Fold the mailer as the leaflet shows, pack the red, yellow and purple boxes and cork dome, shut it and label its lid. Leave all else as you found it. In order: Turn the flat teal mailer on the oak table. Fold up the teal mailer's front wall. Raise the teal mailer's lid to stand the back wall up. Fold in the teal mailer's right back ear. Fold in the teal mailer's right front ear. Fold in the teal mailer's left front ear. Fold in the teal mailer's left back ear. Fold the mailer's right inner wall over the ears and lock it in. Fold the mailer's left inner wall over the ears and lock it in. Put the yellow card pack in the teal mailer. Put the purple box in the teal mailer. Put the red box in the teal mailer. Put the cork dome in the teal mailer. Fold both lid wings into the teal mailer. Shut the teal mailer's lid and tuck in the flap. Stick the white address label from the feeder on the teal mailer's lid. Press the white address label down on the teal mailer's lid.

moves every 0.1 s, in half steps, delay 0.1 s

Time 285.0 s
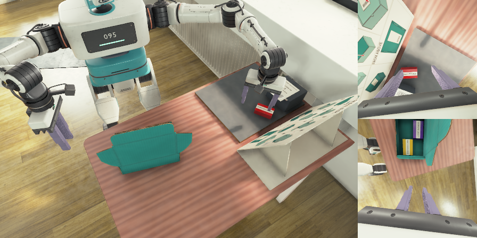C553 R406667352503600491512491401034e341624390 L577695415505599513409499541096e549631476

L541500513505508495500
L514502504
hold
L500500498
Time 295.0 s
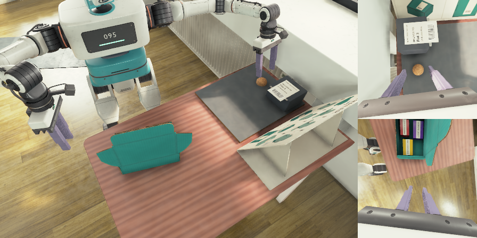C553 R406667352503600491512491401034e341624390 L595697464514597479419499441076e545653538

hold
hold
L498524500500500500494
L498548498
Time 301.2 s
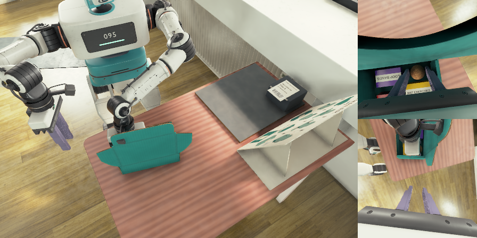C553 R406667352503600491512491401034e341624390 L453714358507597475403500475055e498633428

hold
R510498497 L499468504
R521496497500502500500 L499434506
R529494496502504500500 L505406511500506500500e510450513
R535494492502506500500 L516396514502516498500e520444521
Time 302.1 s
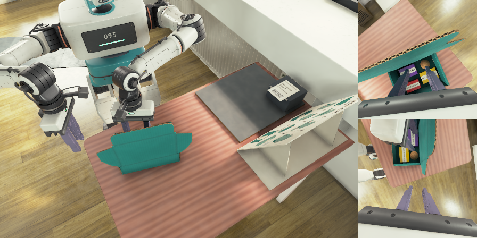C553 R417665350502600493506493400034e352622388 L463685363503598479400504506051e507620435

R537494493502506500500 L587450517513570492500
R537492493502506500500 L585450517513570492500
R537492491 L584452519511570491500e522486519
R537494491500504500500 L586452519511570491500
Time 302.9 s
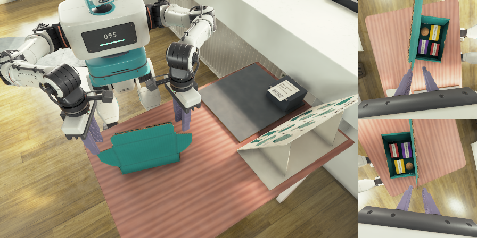C553 R434662346501600495498495400034e373619389 L500663367500600495453504588035e516617441

R508498497 L504492468501508496500
L500500486
R502500500
L500500498
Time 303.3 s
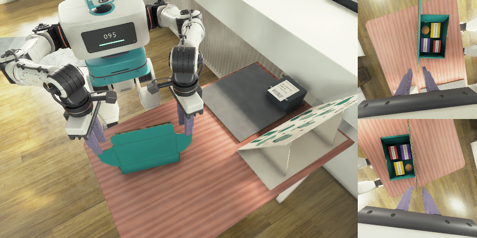C553 R436661345501600495497495400034e377619390 L501661362501600496459504591035e506616436

hold
hold
R498514500500496500500 L498514500498496500500
R498530498498494500500 L498530500498494500500
R498540498 L500542502
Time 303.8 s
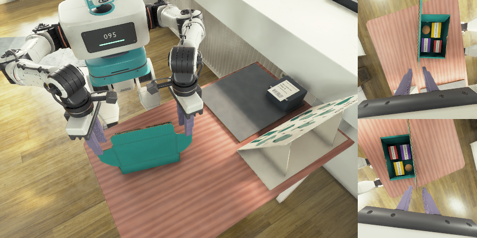C553 R436662345501600495498495400034e377620389 L501662361501600495458505590035e507617436

R500544502e481516491 L498544502500498500500e523516507
R500544502 L500544502e521514507
R500542502500500500480 L500542502500500500479e518514504
R500534500 L500536500
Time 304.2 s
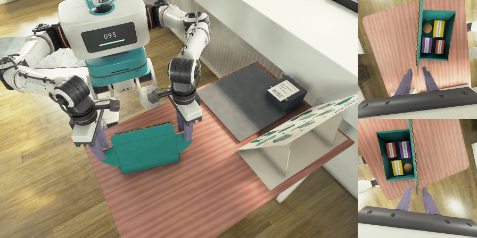C553 R435672345501600494499494400034e373624387 L501671362502600495456505590035e512620437

R500522502 L498524502500498500500
R498510512500510498500 L494508511500484502500
R499502520500524498500 L489500521500466502500
R503498525502552496500 L483498522498440504500
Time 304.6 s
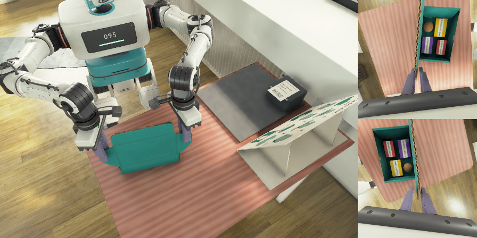C553 R435677346501600494496494400014e370626386 L500677363502600495451505587014e515622438

R509498525502578496500 L482498518497418506500e515490512
R513500524502590496500 L478498515499408506500e503486506
R519500523503594494500e508490503 L472498511499406506500e496488501
R525498521501594492500 L467498504499406506500e490492497
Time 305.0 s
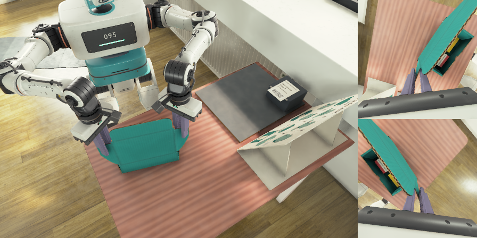C553 R436677351500600494447495415014e369626386 L497677367502600495412504548014e519620441

R528498518501592494493 L466498500499408508486e487492494
R527500512501584494486 L470500498499418506500e487492494
R521500507501570494500 L478502495499430506500e489494494
R514500502501548496500 L485502494499452504500
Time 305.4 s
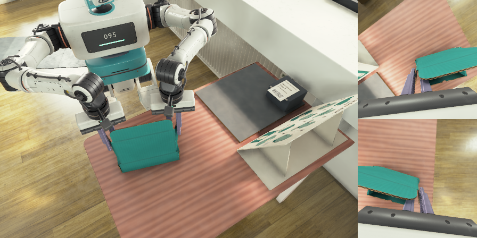C553 R441677355500600494405498467014e372624387 L492676368502600495401501483010e517619441

R508500499502528498500 L491502495500472502500
L492502497500488502500
hold
R504500502500500500500
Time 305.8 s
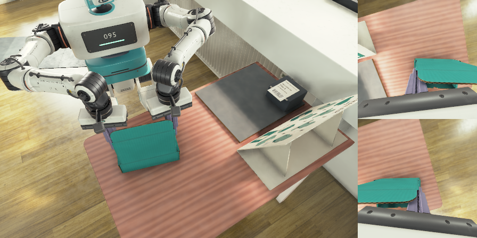C553 R442677355501600494400500492002e374624388 L490676367502600495409500458002e515618440

hold
L496502498
R504500502498498500500 L496502499498502502500
R503504510488498496500 L495504507488502498500
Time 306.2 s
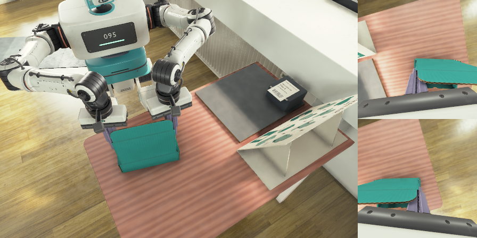C553 R442677355501600494400500493002e374624388 L490676367502600495409500458002e515618440

R500506518477498493500 L492508515474500495500
R496510528467498492500 L491512525465500491500
R496514534461498489500 L488516531459502491500
R493518535455500488500 L490520533453502488500
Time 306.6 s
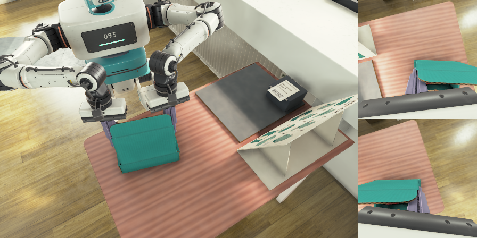C553 R441678358505597477400503492002e365623387 L489678371506597478409496458002e525616448

R493524537449500487500 L489526535449502485500
R493528537447498487500 L489530535447502485500
R494532533449498487500e510502499 L490532531449500485500e523514523
R496530528457498488500e527506497 L491530523455500488500e512520504
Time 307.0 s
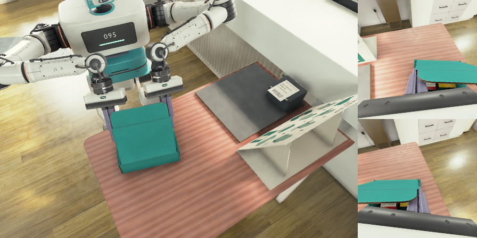C553 R440683366514581442401509490002e357623387 L487683378515581443408490462002e537617461

R499522520469500492500 L492522515467500492500
R502514512480498495500 L495514507480500495500
R503508506492498497500 L496506501490500497500
hold
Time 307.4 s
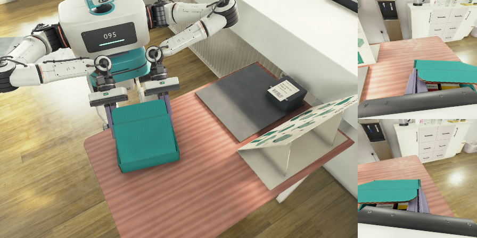C553 R438688370518562424402513487002e363625386 L486688382519563425408486465002e539622461

R504500502500498500500 L496498498
hold
hold
R502502500493492507516
R497500506486484514500
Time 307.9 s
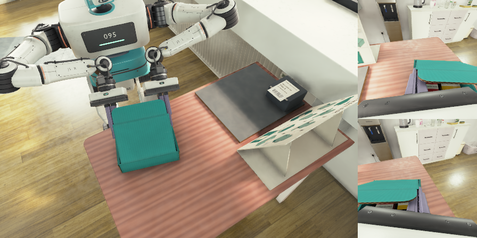C553 R438688370518562423402513487002e363625386 L486688383520562424408486465002e538622461

R489484537494484517500
R489462571508488515538e512460514
R506446598525488513500
R508446594538494515537
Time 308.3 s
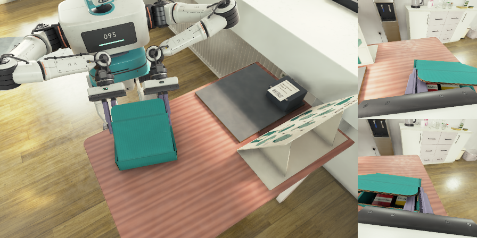C553 R436685378518563424402502478023e365621388 L485688383518562424407485466002e539622461

R518444581547496514500 L502500496498500500500
R528438566549496514500
R534432551551498513500
R536430533551500513500e522470515
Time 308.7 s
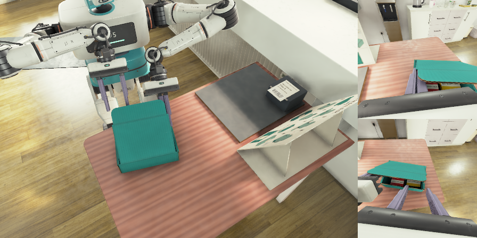C553 R440673395512585449403499476060e368614390 L485688382519562424407486465002e538622461

R543432497545498512500e526468517
R549438464539498509500e538480517
R552472442537500509500e551494513 L500500500
R555510433533500508500e566516506
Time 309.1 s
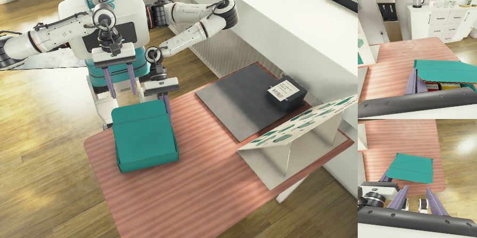C553 R449658396504598481403499475060e374608394 L486688382519562424407486465002e538622461

R545546451522500505500e555536497
R527572481510502501500e526540489 L500500500498500500516
R510560497502502500500 L502500500497506494500
R504532501 L504500502494512483500
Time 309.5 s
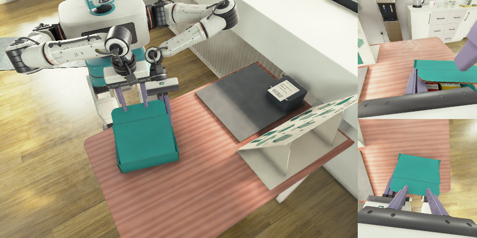C553 R458666387499600500403500475060e385614394 L486688382519562424407486465002e538622461

R500514500 L500488530507514489500
R498508502 L491468567528512504500e516452561
R499506504 L514466582538510519500
R500508502 L553482575539510529540
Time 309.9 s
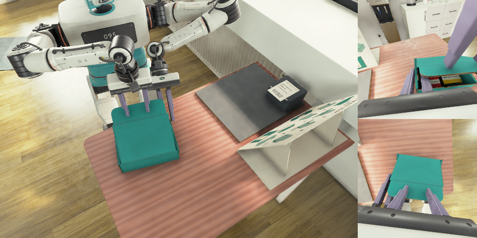C553 R458670387499600500403499475060e385616393 L485685389516567427404494473018e541618467

R500514502 L579496544532516534540
R499518504 L586502507522526533540
R499524506 L573502463509540525532
R497532506 L545500419496552514500
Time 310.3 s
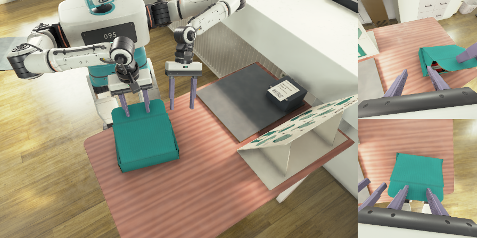C553 R458673388499600500403499475060e384617392 L500683399490583445404477483078e552626496

R497536508 L520500394489560507500
R497534508 L504502390487562504500
R499530508 L479506400486560502500
R499526506 L430518420484554502500
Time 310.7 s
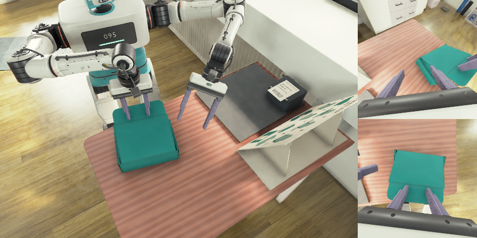C553 R457679390499600500403499475060e383620391 L506683379461578452408469525090e551631484

R499522504 L391528441484548502500
R498520502 L375534456484544500500
R500520502 L372536463488540500500
R500520502 L373542467494538503500e446530418
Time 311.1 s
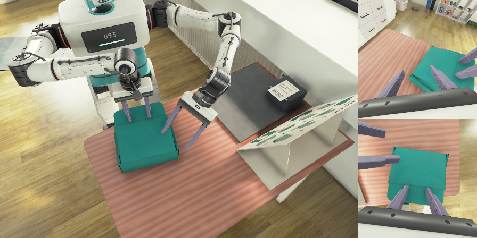C553 R457684391499600500403499475060e383623390 L487688365443572462425473560090e544638464

R499518504 L388548477501532504500e438530417
R498518504 L418550491513522506500e443530438
R496520512 L449542504515514506500e457522456
R491518535e492496499 L479528509508508501500e480514485
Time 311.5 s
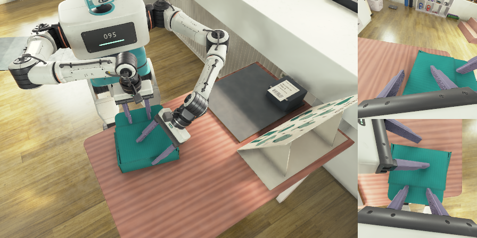C553 R457689391499600500403499475060e382625389 L463697360433571478442469576090e531645446

R487522553 L497514510498504498500e500508498
R487528553
R489530539
R493518519
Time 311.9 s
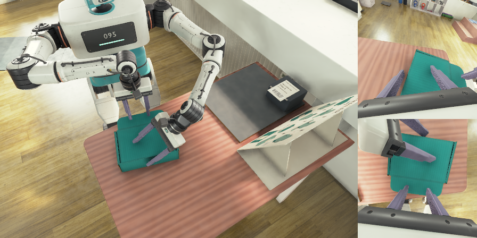C553 R455694401500600499403499475060e381625389 L460701361431570483446466577090e529647445

hold
hold
hold
hold
R497520508500498500500 L501506506
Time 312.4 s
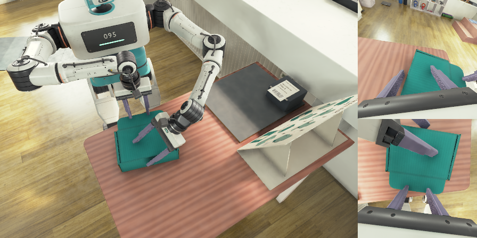C553 R454696403500600500403500475060e381626388 L460701361431570482446466577090e529647445

R496540514 L501506510
R497550510500498500500 L501506508500498498500
R498552504
R500556500 L502502498506494499500
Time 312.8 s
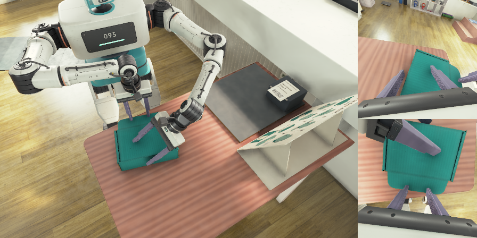C553 R453702405500600499403500474060e381629388 L459701363431570482446466577090e530647446

R501556496 L501502492512488502500
R504538488 L498496486522476505500
R505518480 L496492483533464508500
R507492477 L496490483537460509500
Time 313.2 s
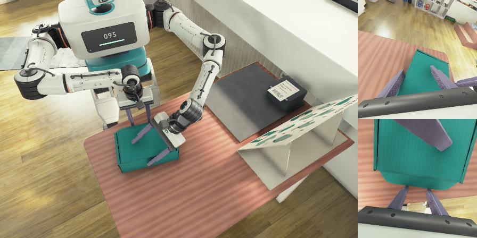C553 R454711404499600500403499474060e382634387 L459701361431571482440458568090e528646444

R507474475 L498494484537462509500e484484484
R507458475e498488502 L500498488533468508500e484486486
R507454477e498476504 L499500492525476507500
R507456479e496474503 L498500498516486504500
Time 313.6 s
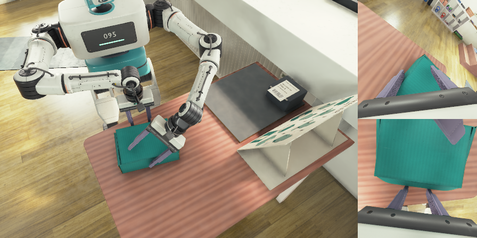C553 R455707400499600500404499474060e381633387 L459699357432571481428441537090e525643441

R507460479e498476504 L500502502
R507470477
R507482475
R507492475
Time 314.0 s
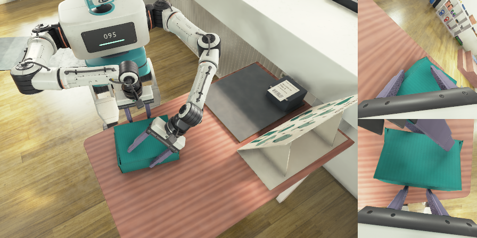C553 R456699396499600500404499474060e382628388 L459699356432571481427437529090e524643440

R507498477
R504500484
hold
hold
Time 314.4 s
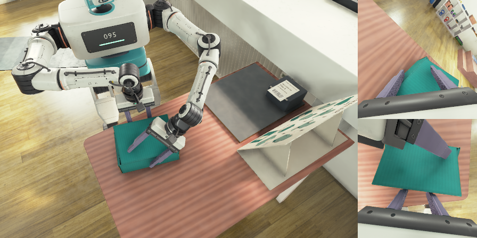C553 R457699392499600500404499474060e382629388 L459699356432571481427437529090e524643441

R501498490 L500504502498502500500
R500500486498498498500 L502504500494506499500
L502506502492510497500
R499498496500500500500 L501508506490512497500
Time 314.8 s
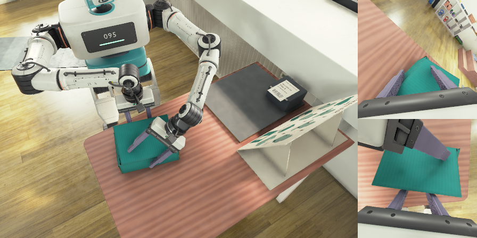C553 R457699391500600500404500473060e382629388 L459699356431570481428438532090e524643441

R500492500 L501510510491512495500
R500482502 L501512510491512495500
R497462508 L501514510495510495500
R497442510 L503518510497506494500
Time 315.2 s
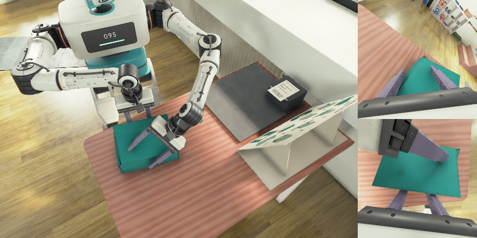C553 R456698391499600501404500473060e382629388 L459699356431569480430442542090e525644441

R499432504
R503436494
R507462475 L502504502500502498500
R511494459e514498504
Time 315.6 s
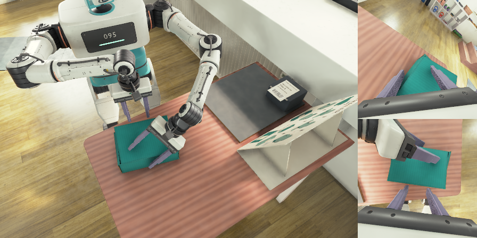C553 R456685392500600500404500473060e381623389 L459700357432570481430444544090e525645442

R508530467e508510499
R504552482
R503556492
R501552496
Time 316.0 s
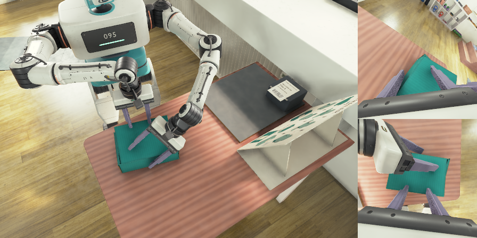C553 R458689386499600500404500473060e383625389 L459701357432570481430444545090e525645442

R500540498 L502500500
R500526500
R500512500
hold
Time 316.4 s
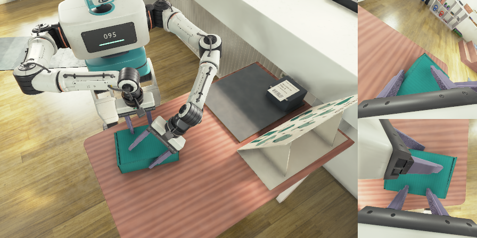C553 R458698386500600500404500473060e383629388 L459701357432571481430444545090e525645442

hold
hold
R500508498 L514466502
R501514496500502500500 L532430504
R500514498 L555404511501496494500e521440523
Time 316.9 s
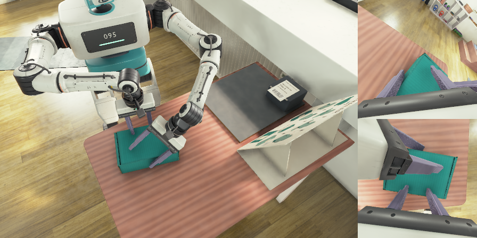C553 R458699385500600500404500473060e383630388 L460698357432571481430444545090e526644442

R500510498 L576404522504490484474
R500506500 L603436544507480465500
R498502498 L625476565511470449500e543416576
R487478494498500500500 L636496574511464445500e536422579
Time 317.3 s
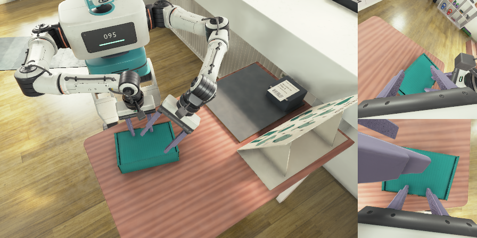C553 R458700385500600500403500474060e383631388 L477680363444580478419454537090e533629450

R468454486496500498470 L637500576513464449500e527438574
R437448470493500493500 L637498576512468457500e523458570
R412460450489500491500e388478492 L637498576511470465500e526476568
R399474441486500486500e369488497 L634500574509470475500e528492568
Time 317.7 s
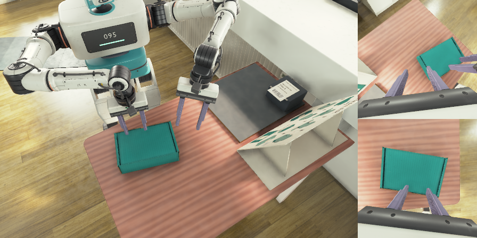C553 R451693382502600497404501474060e374627387 L507679379483595474402486511064e540615468

R395484438486498486500e366500507 L632502573510472483500e528504566
R395488436486498486500e369510517 L632502573509474489500e526512566
R399488437485500488500 L632502571507474491500e522516561
R416488449487500490500 L632506571512472487500e516516548
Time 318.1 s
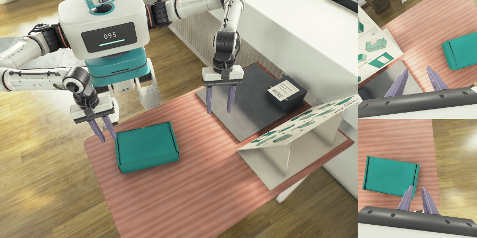C553 R428688368514598486404509472030e344627388 L536679395502598478401499489064e546616483

R440492464491500493500 L632512571516472484500e514524530
R468498482494500497500 L634518572521470480500
R491500495498500500500 L636524574525468477500
L636526574532468474500
